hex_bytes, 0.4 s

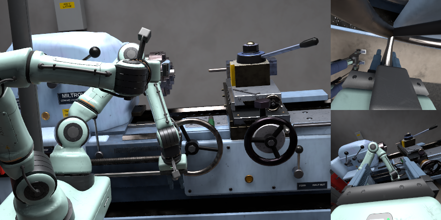R -66 202 1137, 12 7 99, 99 10 -12, 94. L -23 703 1480, 6 94 34, 100 -4 -8, 28. Camera 1510, -2 27 96, 100 9 0

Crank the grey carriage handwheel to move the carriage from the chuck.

80080080080080080000096A7573A88667FB82FBE9
